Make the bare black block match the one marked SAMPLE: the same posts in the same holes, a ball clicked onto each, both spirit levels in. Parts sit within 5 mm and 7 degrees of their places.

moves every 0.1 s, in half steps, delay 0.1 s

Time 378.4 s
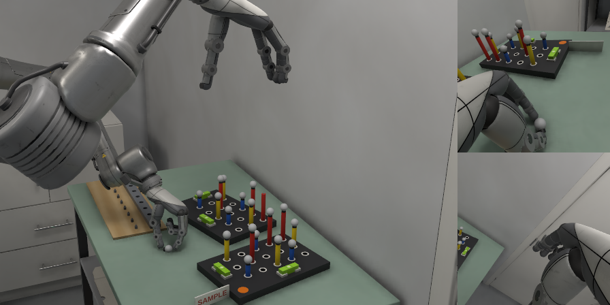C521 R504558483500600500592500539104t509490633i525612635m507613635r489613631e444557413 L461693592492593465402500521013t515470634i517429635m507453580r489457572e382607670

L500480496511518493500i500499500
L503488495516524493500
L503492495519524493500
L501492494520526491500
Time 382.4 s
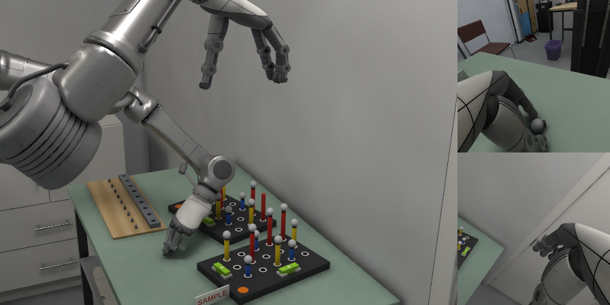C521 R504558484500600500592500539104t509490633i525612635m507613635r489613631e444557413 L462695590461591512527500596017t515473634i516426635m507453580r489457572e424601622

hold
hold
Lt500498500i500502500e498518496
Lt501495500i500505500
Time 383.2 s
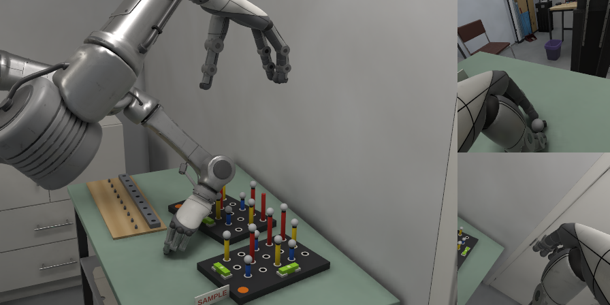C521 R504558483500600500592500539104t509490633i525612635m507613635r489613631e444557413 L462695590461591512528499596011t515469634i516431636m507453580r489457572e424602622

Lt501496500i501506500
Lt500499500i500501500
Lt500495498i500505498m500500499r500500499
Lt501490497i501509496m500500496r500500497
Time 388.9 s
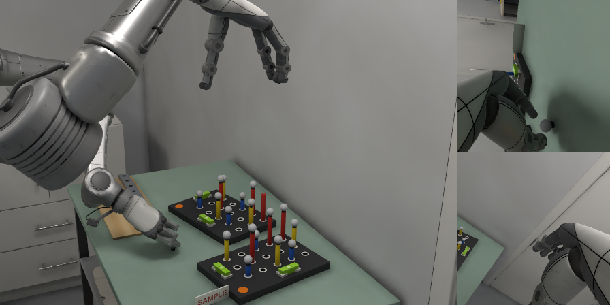C521 R504558484500600500592500539104t509490633i525612635m507613635r489613631e445557414 L463690592557569545438500578015t515471635i516427635m507453580r489456571e403600656

L502492504478480513500
L502492504476476513500
L502492504474476515500
L502494504474478515500e495490509
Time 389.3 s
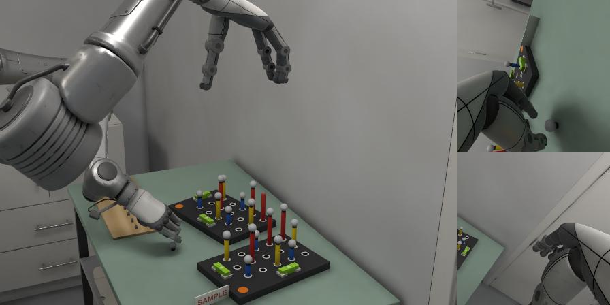C521 R504558483500600500592500539104t509490633i525612635m507613635r489613631e445557414 L463689592544580541428505569015t515471634i516427635m507453580r489456571e401599658

L501494505476478513500
L501492505477478514500
L501492505476478516500
L501494505474478515500
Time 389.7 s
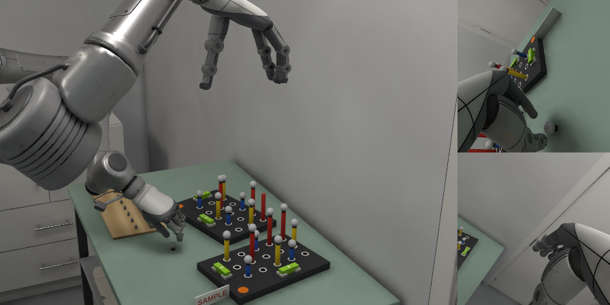C521 R504558483500600500592500539104t509490633i525612635m507613635r489613631e445557414 L463688593530589533418507556015t515471634i516427635m507453580r489456571e400597660

L501494505474476515500
L501494505474476515500
L501494505476478513500
L501494505477478514500e497490505
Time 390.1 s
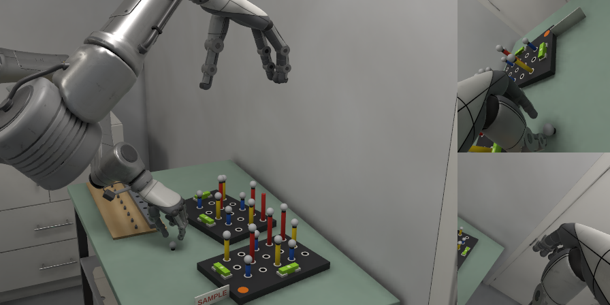C521 R504558483500600500592500539104t509490633i525612635m507613635r489613631e445557414 L463688593513598517408505538015t515471634i516427635m507453580r489456571e397597663

L501494505477478514500
L501494505478480513500
hold
L498498503496496502500
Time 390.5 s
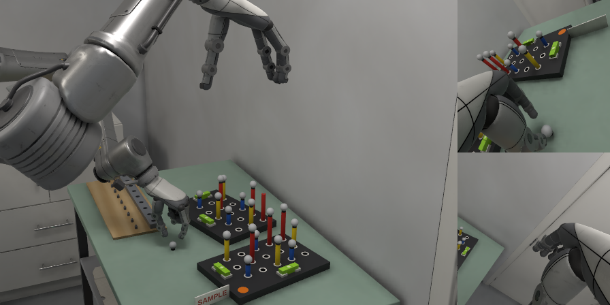C521 R504558483500600500592500539104t509490633i525612635m507613635r489613631e445557414 L464687593501600502402500522015t515471634i516427635m507453580r489456571e395595665

hold
hold
L498516499
L498532499
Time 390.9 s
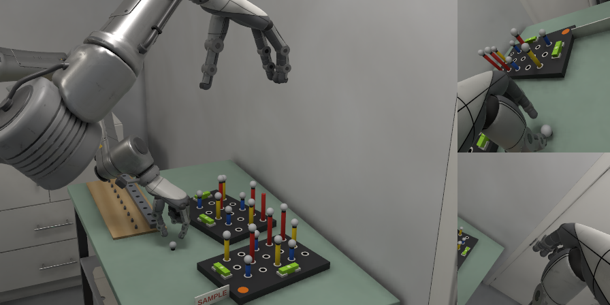C521 R504558483500600500592500539104t509490633i525612635m507613635r489613631e445557413 L464687594500600500402500520015t515471634i516427635m507453580r489456571e395595665

L498534499
L497524501
L497512501
hold
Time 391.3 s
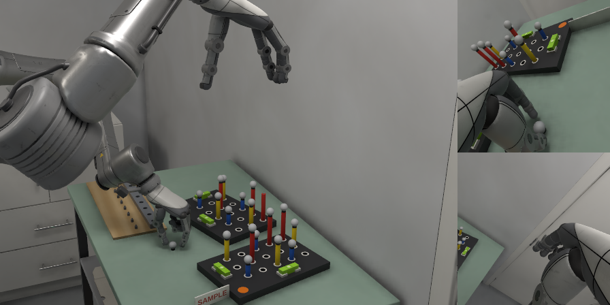C521 R504558483500600500592500539104t509490633i525612635m507613635r489613631e445557414 L464693593500600500402499520015t515471634i516427635m507453580r489456571e395601663

hold
hold
Lt501496500i500503500
Lt501494500i500504500
Li500505500
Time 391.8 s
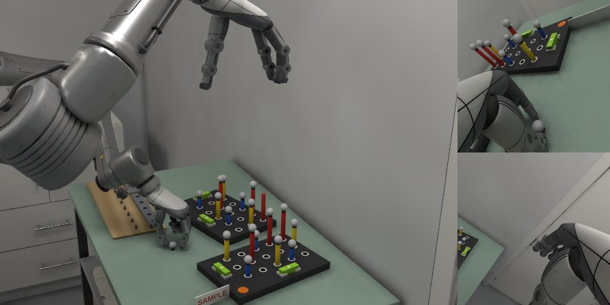C521 R504558483500600500592500539104t509490633i525612635m507613635r489613631e445557414 L464694593500600500402500520012t515469634i516428635m507453580r489456571e395602663

Lt501495500i500505500
Lt501495500i500505500
Lt500499500i500501500
Lt500495498i501505498m500500499r500500499
Lt501490497i502510497m500500497r500500497
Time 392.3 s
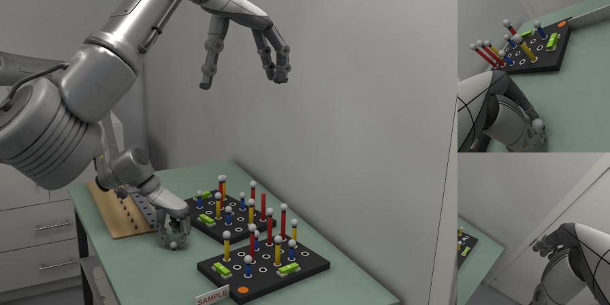C521 R504558483500600500592500539104t509490633i525612635m507613635r489613631e445557414 L464694593500600500402500520006t516465635i516432636m507453580r489456571e395602663

Lt501488496i502512496m500500496
Lt501488496r500500497
L499488502t501487496m500500497r500500497
L501472503500498500500t501488497m500500497r500500497e509474501
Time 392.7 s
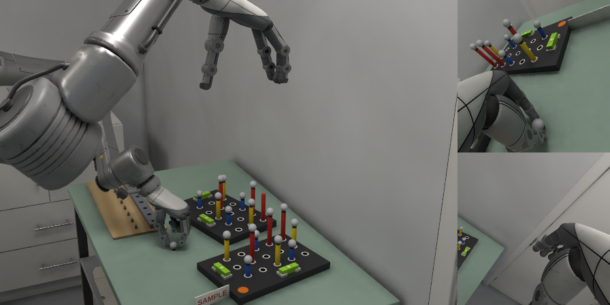C521 R504558483500600500592500539104t509490633i525612635m507613635r489613631e445557414 L464694593500600500402500520004t516464634i517434635m507453576r489456568e395602663

L514454511500492500500t501488497m500500497r500500497e514460499
L539440521500486500500t501488497m500500497r500499497e517450499
L560434532500482500500t501488496m500500497r500499497e523444493
L572436539500480500500t501488496m500500497r500499497e527446486
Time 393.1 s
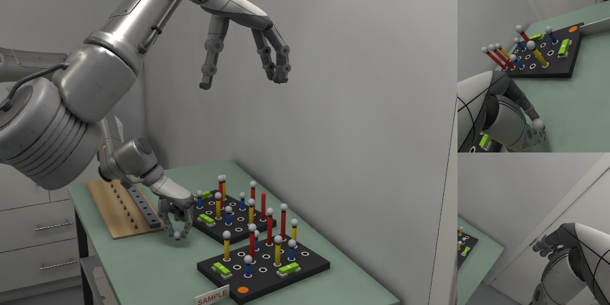C521 R504558483500600500592500539104t509490633i525612635m507613635r489613631e445557414 L468685596500600500401500515004t516464634i517434635m507453573r489456564e397594664

L580442542500478500500t501488496m500500497e531450479
L583448544501478498500e531460477
L584450547501478498500t501488497m500499498r500499499e534464471
L584454547501478498500t501488497e537468466
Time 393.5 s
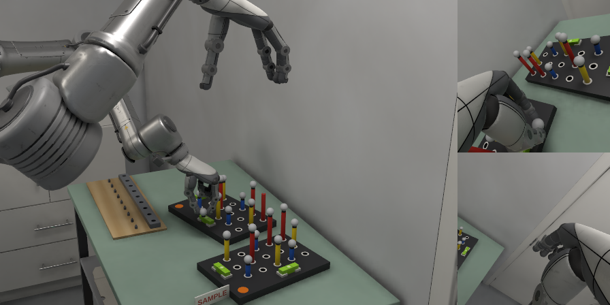C521 R504558483500600500592500539104t509490633i525612635m507613635r489613631e445558414 L485673604500600500400500499004t516463634i517433635m507453569r489455561e402583661

L586456548501478498500t501488497m500499499r500498499
L587462549501478498500t501488496
L590464548501478498500
L587470549503478499500e545496441
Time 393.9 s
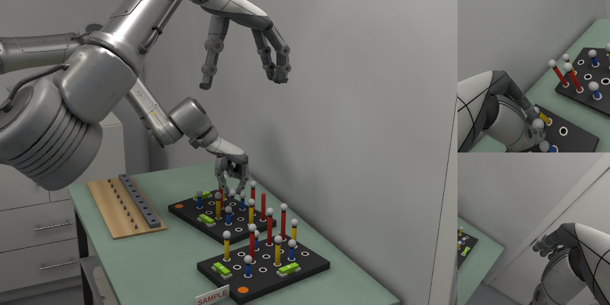C521 R504558483500600500592500539104t509490633i525612635m507613635r489613631e445557414 L504665614500600499401499483005t516463634i517433635m507452568r489453560e409577654

L577476543503480499500e544504440
L561488535501484498500e534518448
L538504523502490497500e524524461
L516516512
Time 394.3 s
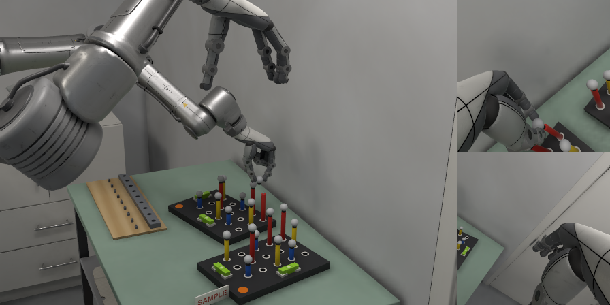C521 R504558483500600500592500539104t509490633i525612635m507613635r489613631e444557413 L520660622499600499404499471005t516463634i517433635m507452568r489453560e417577643

L500518504
L495510501
hold
hold
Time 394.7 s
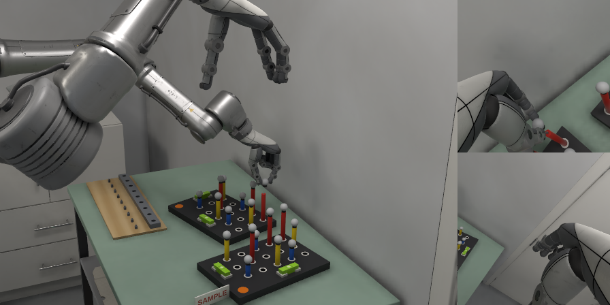C521 R504558484500600500592500539104t509490633i525612635m507613635r489613631e444557413 L524663624500600500405500468005t516463634i517433635m507452568r489453560e418580640

L493510500
L490518501
L492518502
L495512504
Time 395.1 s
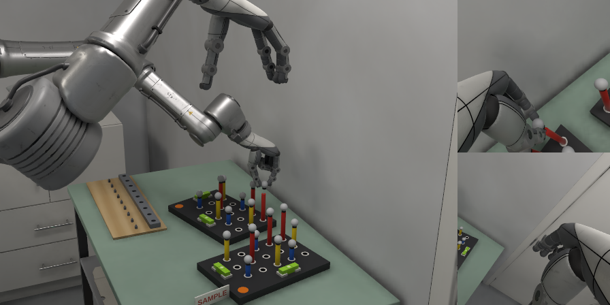C521 R504558483500600500592500539104t509490633i525612635m507613635r489613631e444557413 L523665624500600500405500468005t516463634i517433635m507452568r489453560e418582641

L496506502
hold
L496498500
hold
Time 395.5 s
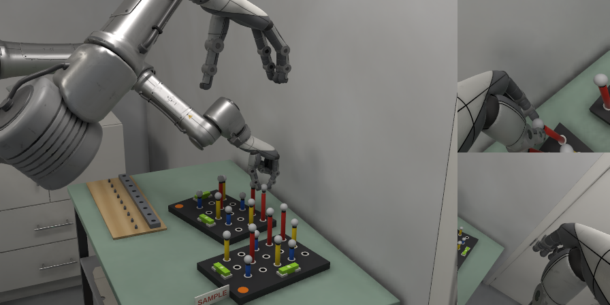C521 R504558483500600500592500539104t509490633i525612635m507613635r489613631e444557413 L523667625500600500405500468005t516463634i517433635m507452568r489453560e418583641

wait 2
L496498502
L495498504
L493502503
L495504501
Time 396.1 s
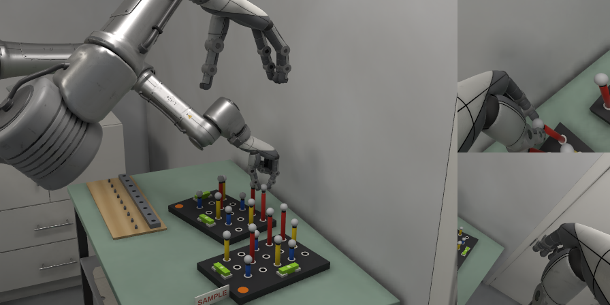C521 R504558483500600500592500539104t509490633i525612635m507613635r489613631e444557413 L523667625500600500405500468005t516463634i517433635m507452568r489453560e418583641

L497506501
L497508501
L496508500
L496510500
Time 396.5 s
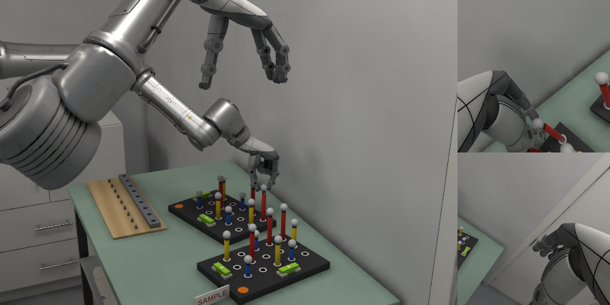C521 R504558483500600500592500539104t509490633i525612635m507613635r489613631e444557413 L523668625500600500405501468005t516463634i517433635m507452568r489453560e418584641

Lt501490497i501509498
Lt501489497i501511497
Lt501488497
Lt501489496i502512496
